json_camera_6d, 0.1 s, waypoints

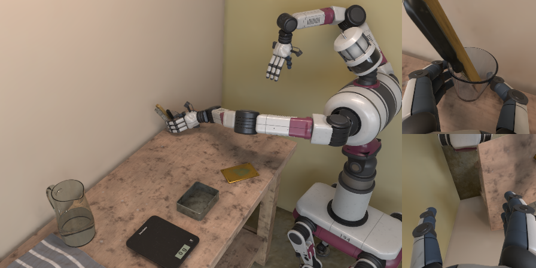R 378 -297 1871, 0 82 58, -67 43 -60, 126, tips 0 -75 145, 23 74 147, 0 74 147, -23 74 147. L -142 -60 1984, -91 14 40, 26 -56 79, 63, tips 0 44 145, 23 -37 147, 0 -38 147, -23 -36 146. Camera 1144, 0 -82 -58
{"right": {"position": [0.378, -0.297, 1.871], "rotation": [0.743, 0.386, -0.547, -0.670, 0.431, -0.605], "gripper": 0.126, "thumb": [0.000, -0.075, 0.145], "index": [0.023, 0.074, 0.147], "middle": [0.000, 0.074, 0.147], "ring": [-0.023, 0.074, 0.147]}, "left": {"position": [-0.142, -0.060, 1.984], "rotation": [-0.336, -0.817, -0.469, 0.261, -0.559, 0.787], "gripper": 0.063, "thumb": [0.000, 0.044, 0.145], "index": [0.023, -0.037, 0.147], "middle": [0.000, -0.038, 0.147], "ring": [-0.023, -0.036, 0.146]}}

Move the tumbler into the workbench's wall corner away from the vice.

{"right": {"position": [0.378, -0.297, 1.871], "rotation": [0.743, 0.386, -0.547, -0.670, 0.431, -0.605], "gripper": 0.126, "thumb": [0.000, -0.075, 0.145], "index": [0.023, 0.074, 0.147], "middle": [0.000, 0.074, 0.147], "ring": [-0.023, 0.074, 0.147]}, "left": {"position": [-0.133, -0.083, 1.980], "rotation": [-0.335, -0.812, -0.478, 0.264, -0.568, 0.780], "gripper": 0.048, "thumb": [0.000, 0.021, 0.141], "index": [0.023, -0.024, 0.145], "middle": [0.000, -0.025, 0.145], "ring": [-0.023, -0.022, 0.144]}}
